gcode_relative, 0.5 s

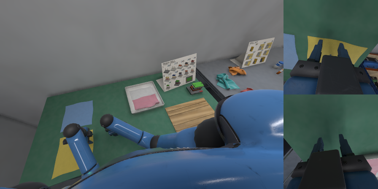R 343 111 862, 0 0 -100, 100 0 0, 49. L 344 295 863, 1 0 -100, -100 0 -1, 48. Base. Head -17 54. Camera 99 -22 1613, 55 -17 -81, -30 -95 0

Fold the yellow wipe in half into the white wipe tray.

M100 (base) -3.6 26.9 0.0
